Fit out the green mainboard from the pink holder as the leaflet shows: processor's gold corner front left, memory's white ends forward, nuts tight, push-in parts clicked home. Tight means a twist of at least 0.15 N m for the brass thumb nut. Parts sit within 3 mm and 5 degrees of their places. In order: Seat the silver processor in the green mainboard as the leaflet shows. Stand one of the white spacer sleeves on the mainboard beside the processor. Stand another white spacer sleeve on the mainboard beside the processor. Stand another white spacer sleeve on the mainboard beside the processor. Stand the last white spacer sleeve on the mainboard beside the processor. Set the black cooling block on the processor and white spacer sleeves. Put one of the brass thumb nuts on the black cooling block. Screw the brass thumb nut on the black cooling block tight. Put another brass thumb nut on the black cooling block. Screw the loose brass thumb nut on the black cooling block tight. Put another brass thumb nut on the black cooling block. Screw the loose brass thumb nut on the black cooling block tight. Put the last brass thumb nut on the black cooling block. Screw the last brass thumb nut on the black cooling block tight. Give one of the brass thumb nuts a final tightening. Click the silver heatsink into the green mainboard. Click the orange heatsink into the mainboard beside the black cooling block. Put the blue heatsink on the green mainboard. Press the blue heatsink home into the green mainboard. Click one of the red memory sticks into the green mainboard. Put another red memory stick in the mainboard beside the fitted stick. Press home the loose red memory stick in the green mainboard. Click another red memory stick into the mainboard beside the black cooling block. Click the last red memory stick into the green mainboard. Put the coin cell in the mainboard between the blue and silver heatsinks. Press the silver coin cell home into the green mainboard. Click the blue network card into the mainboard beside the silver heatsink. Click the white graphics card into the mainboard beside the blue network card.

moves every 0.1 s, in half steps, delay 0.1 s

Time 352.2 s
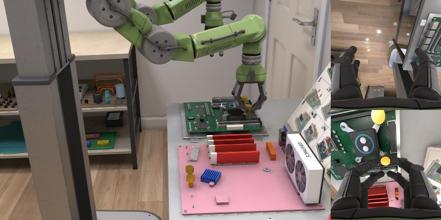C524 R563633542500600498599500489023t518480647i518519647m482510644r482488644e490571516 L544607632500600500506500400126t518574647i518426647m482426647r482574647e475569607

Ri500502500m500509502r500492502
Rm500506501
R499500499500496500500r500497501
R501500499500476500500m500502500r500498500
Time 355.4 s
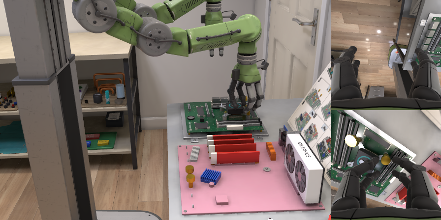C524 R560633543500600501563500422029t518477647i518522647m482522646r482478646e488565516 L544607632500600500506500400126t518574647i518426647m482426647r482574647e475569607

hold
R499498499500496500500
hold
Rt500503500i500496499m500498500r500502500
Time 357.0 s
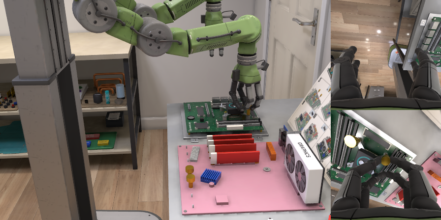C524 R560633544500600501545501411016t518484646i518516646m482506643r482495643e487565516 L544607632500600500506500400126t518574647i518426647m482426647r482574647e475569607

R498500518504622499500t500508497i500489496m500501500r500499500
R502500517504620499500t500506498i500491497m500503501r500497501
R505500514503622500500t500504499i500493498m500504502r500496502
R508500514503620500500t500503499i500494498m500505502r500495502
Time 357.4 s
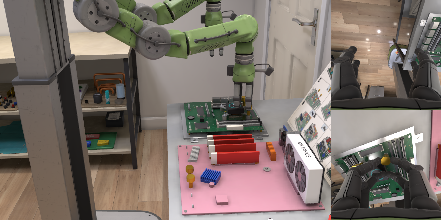C524 R560633548503600502462503408017t518484647i518517646m482508643r482493643e486568517 L544607632500600500506500400126t518574647i518426647m482426647r482574647e475569607

R511500512504622499500i500495499
R514498509504620499500t500503499i500496499m500504501r500496501
R514498503504620499500
R516500499503622500500t500504498i500494498m500501500r500499500
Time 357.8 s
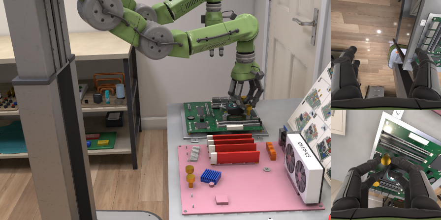C524 R562633550505600501405505469018t518483647i518517647m482513645r482488645e488568519 L544607632500600500506500400126t518574647i518426647m482426647r482574647e475569607

R516500496504622499500t500505498i500492498m500498499r500502499
R516498494503620497500t500507497i500491497m500495498r500505498
R513498491503622497500t500509497i500487496m500492497r500508497
R512498486504622499500t500510496i500486495r500507497
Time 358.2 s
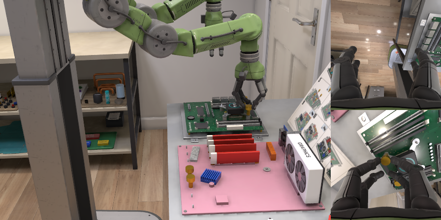C524 R566633550505600499415505552018t518483647i518517646m482512644r482489645e491567520 L544607632500600500506500400126t518574647i518426647m482426647r482574647e475569607

R509498483504622499500i500487496
R505498482503620500500t500509497i500489496m500499500r500501500
R501498480503620500500t500508498i500490497m500500501r500499501
R498498480503622497500t500507498m500501501
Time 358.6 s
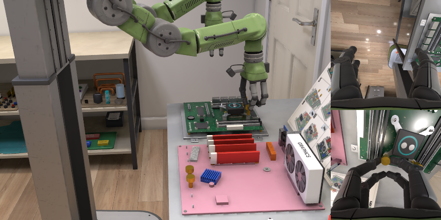C524 R568633546503600497496503600017t518483647i518516646m482508643r482493643e494567519 L544607632500600500506500400126t518574647i518426647m482426647r482574647e475569607

R494498481503622497500i500492498m500502501r500498501
R489500483504620499500t500505498i500494498m500504501r500496501
R486500485504620499500t500504498i500495498m500505501r500495501
R484500488503622500500i499496499m500505502r500495502
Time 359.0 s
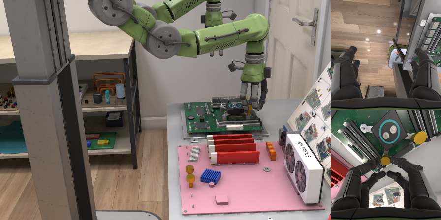C524 R567633543502600497565501576018t518483647i518516647m482510644r482491644e493568518 L544607632500600500506500400126t518574647i518426647m482426647r482574647e475569607

R482500492503622500500m500502501r500498501
R482500495503614500500t501507498i499490497m500496499r500504499
R486498497501574499500t501510497i499487495m500492497r500508497
Ri499487495
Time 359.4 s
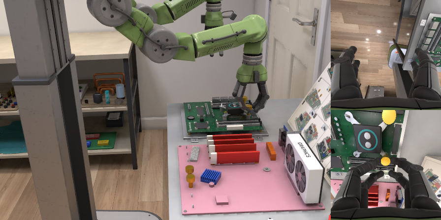C524 R564633542500600498600500501018t518483647i518517647m482513645r482488645e491570517 L544607632500600500506500400126t518574647i518426647m482426647r482574647e475569607

Rt500508497i499490496m500498499r500502499
R499500499500500500500t500504499i499494498m500505502r500495502
Ri499494498
hold
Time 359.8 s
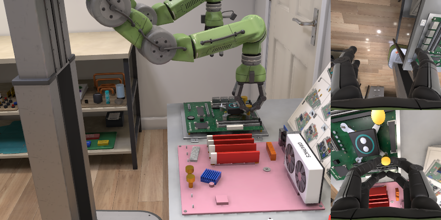C524 R563633542500600498599500488018t519483647i518517647m482509644r482492644e490571516 L544607632500600500506500400126t518574647i518426647m482426647r482574647e475569607

Rt500503499i500496499
Rt500501500i500499500m500499500r500501500
Rt500499500i500501500m500499499r500501499
Rt500499500i500501500m500500499r500500499
Rt500498500i500502500m500501500r500499500
Rt500498500i500503500m500503500r500497500
Rt500495500i500505500m500507501r500493501
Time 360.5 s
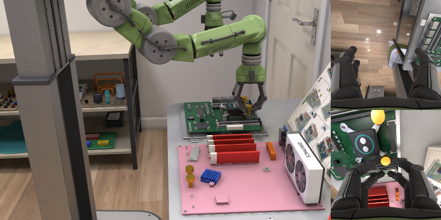C524 R563633542500600498599500488022t519481647i518519647m482512645r482489644e490571516 L544607632500600500506500400126t518574647i518426647m482426647r482574647e475569607

Rt500497499i500503499m500508501r500491501
Rm500507501
Rm500505501r500495501
R499498499500496500500r500497501
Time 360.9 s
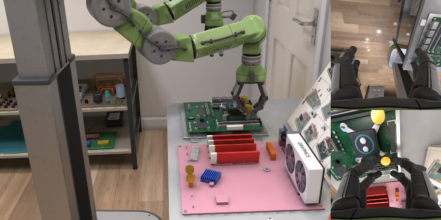C524 R563633542500600498599500488029t519477647i518522646m482519645r482481645e490571516 L544607632500600500506500400126t518574647i518426647m482426647r482574647e475569607

R501498499500476500500m500502501
R507496499500450500500
R511494500497418500500
R514492503497394500500
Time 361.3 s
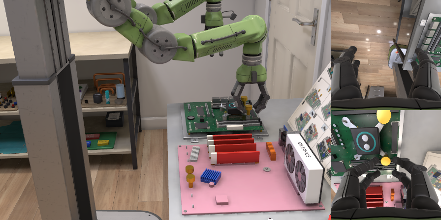C524 R564633542500600498600500505029t519477646i518522646m482522647r482478646e491570517 L544607632500600500506500400126t518574647i518426647m482426647r482574647e475569607

R512494508497382500500
R512496510497380500500
R507498513496380501500
R505498514496378501500
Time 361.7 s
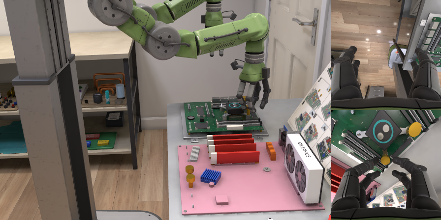C524 R567632543502600497566501575029t519477646i518522646m482522647r482478646e493568518 L544607632500600500506500400126t518574647i518426647m482426647r482574647e475569607

R501498516499380501500
R498498518499380501500
R492498515497380500500
R489498515497380500500
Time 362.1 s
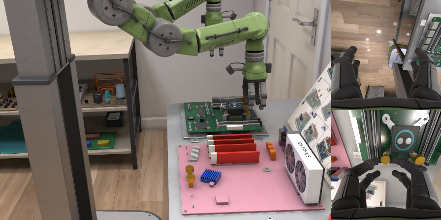C524 R568632547504600497475504597029t519477646i518522646m482522647r482478646e493567520 L544607632500600500506500400126t518574647i518426647m482426647r482574647e475569607

R487498512497380500500
R484500509497378500500
R481500506497378500500
R480500502496378501500
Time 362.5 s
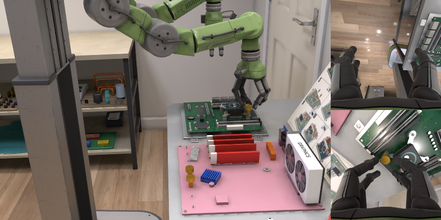C524 R566632550505600499415505553029t519477646i518522646m482522647r482478646e491567520 L544607632500600500506500400126t518574647i518426647m482426647r482574647e475569607

R480498499496380501500
R482498495497380500500
R481500491499380501500
R484500488499380501500
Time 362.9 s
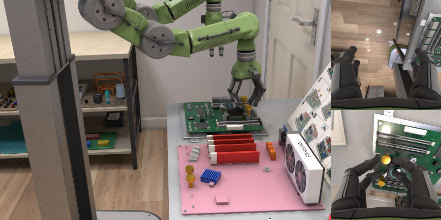C524 R562632550505600501405505469029t519477646i518522646m482522647r482478646e488568519 L544607632500600500506500400126t518574647i518426647m482426647r482574647e475569607

R486500485497378500500
R489500483497378500500
R492498480496380501500
R497498481496380501500
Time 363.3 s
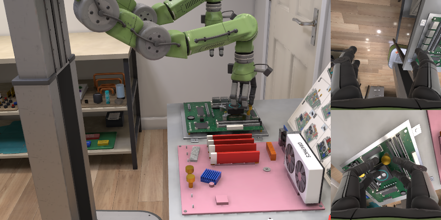C524 R559632548503600502462503408029t519477646i518522646m482522647r482478646e486568517 L544607632500600500506500400126t518574647i518426647m482426647r482574647e475569607

R501500480497380500500
R504500480497380500500
R506500483497378500500
R509502486496386501500
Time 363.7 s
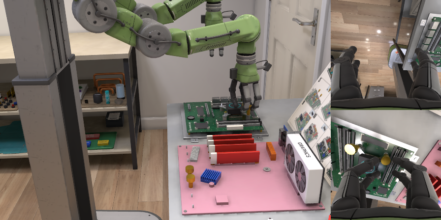C524 R560632544501600501545501411029t519477646i518522646m482522647r482478646e487566516 L544607632500600500506500400126t518574647i518426647m482426647r482574647e475569607

R507500490499428501500
R502500496500472500500
hold
hold
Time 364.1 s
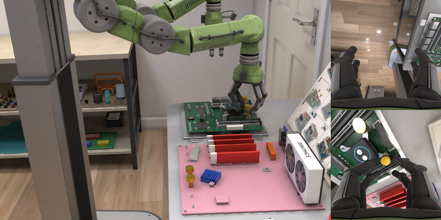C524 R561633542500600500585500447029t519477646i518522646m482522647r482478646e489564516 L544607632500600500506500400126t518574647i518426647m482426647r482574647e475569607

R497498497500500500500
hold
R499498499t500504500i500496500m500495500r500504500
hold
Rt500504500i500496500m500495500r500504500
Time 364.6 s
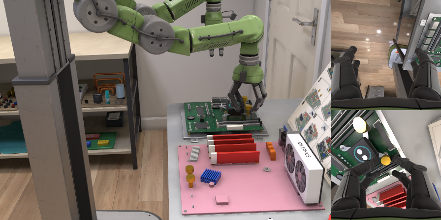C524 R561633542500600500585500447027t519478646i518522646m482522647r482479646e489564516 L544607632500600500506500400126t518574647i518426647m482426647r482574647e475569607

Rt500504500i500496500m500495500r500504500
Rt500504500i500496500m500495500r500504500
Rt500499500i500501500m500495500r500504500
Rt500499500m500495500r500504500
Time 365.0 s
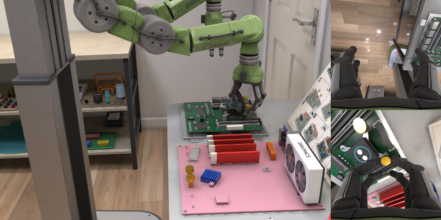C524 R561633542500600500585500447019t519483647i518518647m482515647r482484646e489564516 L544607632500600500506500400126t518574647i518426647m482426647r482574647e475569607

Rm500495500r500504500
Rm500495500r500504500
Rm500494500r500504500
Rm500495500r500504500
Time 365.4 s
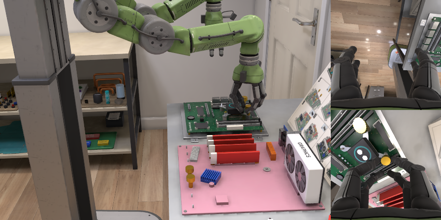C524 R561633542500600500585500447022t519482647i518519646m482509647r482489646e489564516 L544607632500600500506500400126t518574647i518426647m482426647r482574647e475569607

Rr500505500
Rr500505500
Rt500506498i500492498m500490496r500508497
Rt500519492i500474489m500473484r500524486
Rt500502499i500497499m500495498r500505498
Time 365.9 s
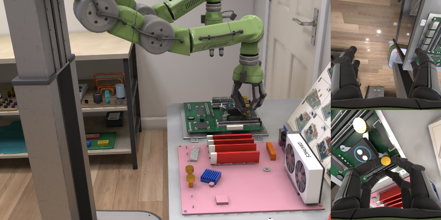C524 R561633542500600500585500447020t519483646i518518646m482506647r482493647e489564516 L544607632500600500506500400126t518574647i518426647m482426647r482574647e475569607

Rt500513495i500482492m500479488r500521489
Rt500524488i500467481m500465475r500535476
Rt500530483i500459474m500458466r500542467
hold
R496498498500514500500
R494498500501536499500
R490498504501568499500
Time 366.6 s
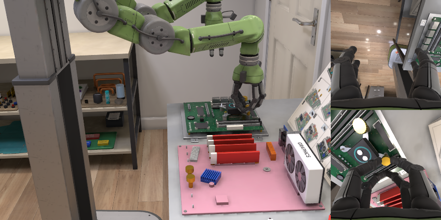C524 R561633542499600500583500444015t519485645i518516645m482504646r482495646e489564516 L544607632500600500506500400126t518574647i518426647m482426647r482574647e475569607

R488498508501598499500
R490498512504616499500
R492498515504624499500
R496498517504624499500
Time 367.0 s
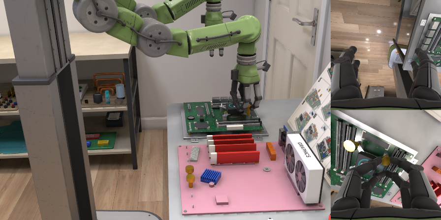C524 R559633545501600502524501403015t519485645i518516645m482504646r482495646e487567516 L544607632500600500506500400126t518574647i518426647m482426647r482574647e475569607

R499498517504624499500
R504498516504624499500
R506498516504624499500
R509498513504624499500
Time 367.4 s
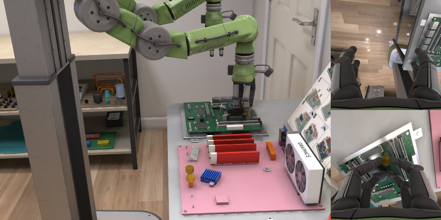C524 R560633548503600502449503414015t519485645i518516645m482504646r482495646e487568517 L544607632500600500506500400126t518574647i518426647m482426647r482574647e475569607

R512496510504624499500
R514496506504624499500
R515496502504624499500
R516496499504622499500
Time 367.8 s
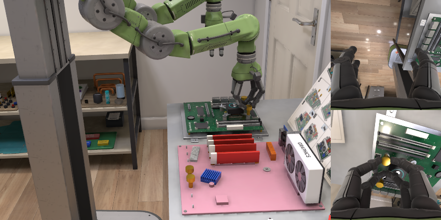C524 R563633550505600501401505485015t519485645i518516645m482504646r482495646e489568519 L544607632500600500506500400126t518574647i518426647m482426647r482574647e475569607

R514496495504624499500
R514496492503624497500
R513496488501624499500
R509496486503624500500
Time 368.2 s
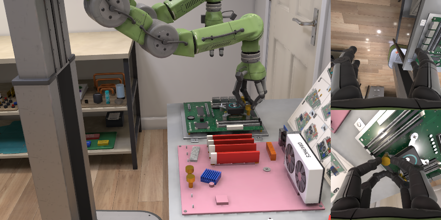C524 R566633549505600499425505566015t519485645i518516645m482504646r482495646e492567520 L544607632500600500506500400126t518574647i518426647m482426647r482574647e475569607

R506496483504624499500
R502496482503626497500
R499496482503626497500
R494498481503626497500
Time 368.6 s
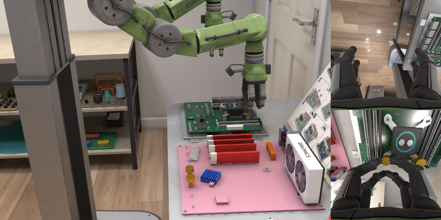C524 R568633546503600497504503600015t518485646i518516645m482504646r482495646e494567519 L544607632500600500506500400126t518574647i518426647m482426647r482574647e475569607

R491496484504624499500
R488498487503624500500
R484498488503626500500
R486498491503600500500
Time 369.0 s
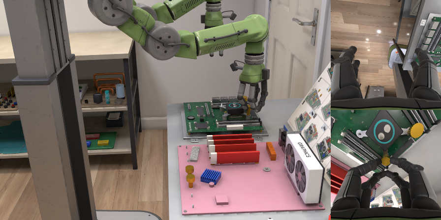C524 R566633543501600497579501561015t517485645i518516645m482504646r482495646e493569518 L544607632500600500506500400126t518574647i518426647m482426647r482574647e475569607

R493498495501552499500
hold
hold
R500496492500502500500
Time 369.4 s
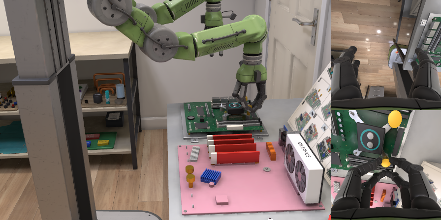C524 R564633543500600497598500521013t518486645i518515645m482504646r482495646e492570517 L544607633500600500506500400126t518574647i518426647m482426647r482574647e475569607

hold
hold
Rt500515493i500478490m500476486r500524487
Rt500501500i500499500m500499500r500501500
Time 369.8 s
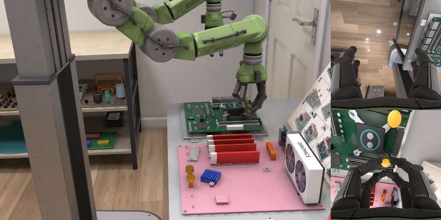C524 R564633543500600498598501520013t518486645i518515645m482504646r482495646e492570517 L544607633500600500506500400126t518574647i518426647m482426647r482574647e475569607

Rt500499500i500501500m500501500r500499500
Rt500499500i500501500m500501500
Rt500499499i500501499m500501499r500499499
R500500494t500499499i500501499m500502499r500498499
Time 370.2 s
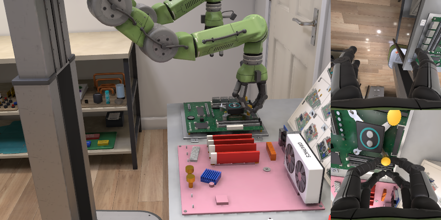C524 R564633542500600498598501520020t518482646i518518646m482507647r482492647e492570517 L544607632500600500506500400126t518574647i518426647m482426647r482574647e475569607

Rt500493500i500507500m500510499r500490500
Rt500491501i500508501m500515500r500487500
R497498500t500494501i500505501
Rt500499501i500500501
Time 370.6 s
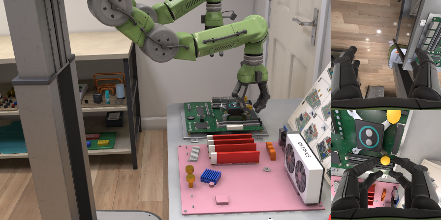C524 R565633541500600497598501520033t518475646i518524646m482517646r482482646e492570517 L544607632500600500506500400126t518574647i518426647m482426647r482574647e475569607

Rt500503500i500497500
Rt500504500i500497500
hold
hold
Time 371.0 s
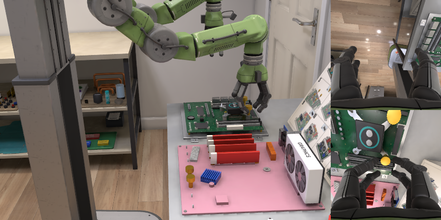C524 R565633542500600497598501520028t518478646i518522646m482522647r482479646e492570517 L544607632500600500506500400126t518574647i518426647m482426647r482574647e475569607

hold
R499498499500490500500
R501498499500476500500
R503496500500462500500
R504498502500456500500
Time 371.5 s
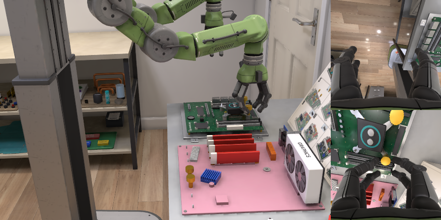C524 R565633542500600497596501527028t518478646i518522646m482522647r482479646e492570517 L544607632500600500506500400126t518574647i518426647m482426647r482574647e475569607

R503498500500468500500
hold
hold
hold
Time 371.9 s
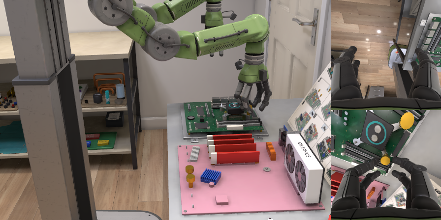C524 R566633542500600497588501547028t518478646i518522646m482522647r482479646e493569517 L544607632500600500506500400126t518574647i518426647m482426647r482574647e475569607

hold
Rt500502500i500498500m500497500r500502500
Rt500504500i500496500m500495500r500504500
Rt500504500m500495500
Rt500504500i500496500m500495500r500504500
Rt501500500i500496500m500495500r500504500
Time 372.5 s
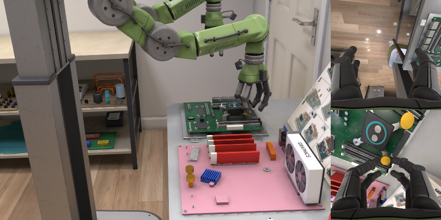C524 R566633542500600497588501547021t518482646i518519646m482518647r482482646e493569517 L544607632500600500506500400126t518574647i518426647m482426647r482574647e475569607

Rt500499500i500499500m500495500r500504500
Ri500501500m500495500r500504500
Rm500495500r500504500
Rm500495500r500504500
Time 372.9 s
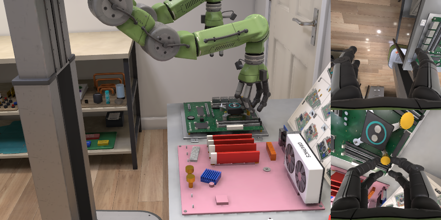C524 R566633542500600497588501547021t518481647i518518647m482512647r482486646e493569517 L544607632500600500506500400126t518574647i518426647m482426647r482574647e475569607

Rm500494500r500504500
Rm500495500r500504500
Rr500504500
Rr500504500
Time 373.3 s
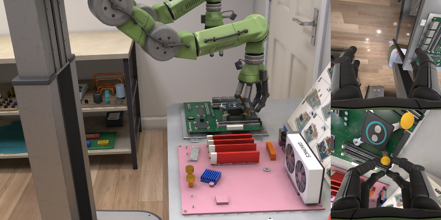C524 R566633542500600497588501547022t518481647i518519647m482506647r482491646e493569517 L544607632500600500506500400126t518574647i518426647m482426647r482574647e475569607

Rt500501500i500499500m500498499r500501500
Rt500513495i500482493m500481490r500517491
Rt500502500i500498500m500498499r500503500
Rt500505498i500492497m500491496r500509496
Rt500517493i500476489m500475485r500525486
Rt500529485i500461477m500461471r500539472
Rt500530483i500459473m500459467r500541468
Rt500530483i500459473m500459467
R499498499
R499498499500504500500
R496498498501522499500
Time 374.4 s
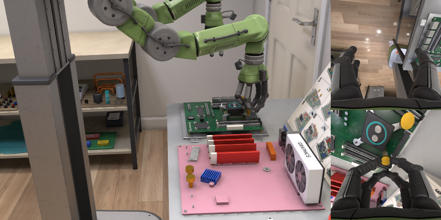C524 R566633542500600497588501547015t518485646i518516646m482503646r482494646e493569517 L544607632500600500506500400126t518574647i518426647m482426647r482574647e475569607

R492498497501546499500
R487498495501574499500
R485498495503590500500
R489498497501564499500
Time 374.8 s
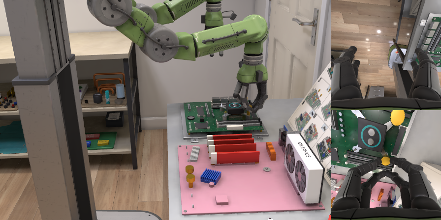C524 R564633542500600498598500519015t517485646i518515646m482503646r482494646e491570517 L544607632500600500506500400126t518574647i518426647m482426647r482574647e475569607

R493498498500528500500
hold
hold
Rt502523488i499468482m500467477r500533478
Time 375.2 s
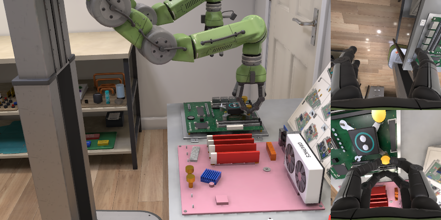C524 R563633541500600498600500490014t516485646i518515645m482503646r482494646e490571516 L544607632500600500506500400126t518574647i518426647m482426647r482574647e475569607

Rt501508497i500488496m500488494r500512495
Rt500499500i500500501m500501500r500499500
Rt500499500i500501500
Rt500499499i500501499m500501499r500499499
Rt500499499i500501499m500501499r500499499
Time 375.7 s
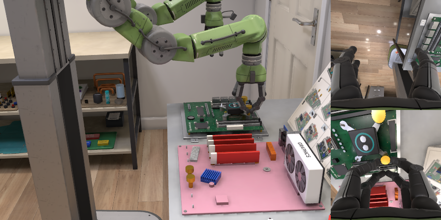C524 R563633541500600498599500490019t516482646i518517647m482506647r482492647e490571516 L544607632500600500506500400126t518574647i518426647m482426647r482574647e475569607

Rt501495500i500505500m500506500r500494500
R499500499t502492500i500508500m500513500r500487500
Rt502494501i500506501m500514501
Rt502499501i500502501
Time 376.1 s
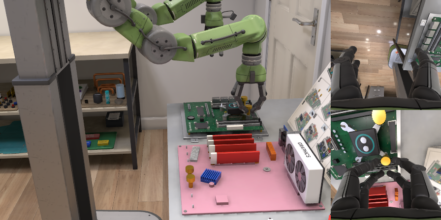C524 R563633542500600498600500490029t517477646i518522646m482511646r482486646e491571517 L544607632500600500506500400126t518574647i518426647m482426647r482574647e475569607

Rt501502500i500498500
Rt500503500i500497500
Rt500502500r500499501
hold
